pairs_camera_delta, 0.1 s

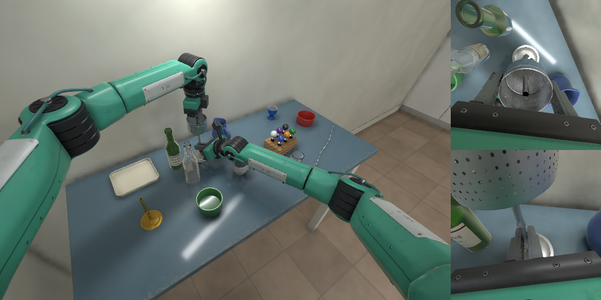R -112 -16 853, -72 -5 69, 59 -57 57, 7. L -108 -102 763, -4 71 70, 17 -69 71, 74. Base. Camera 629, 0 -72 -69

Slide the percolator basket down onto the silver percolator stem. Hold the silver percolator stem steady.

R: position x=+0 y=+0 z=+0 rotation rx=+0.0 ry=+0.1 rz=+0.0 grip=-7 | L: position x=+0 y=+13 z=+13 rotation rx=+0.0 ry=+0.0 rz=-0.1 grip=-10
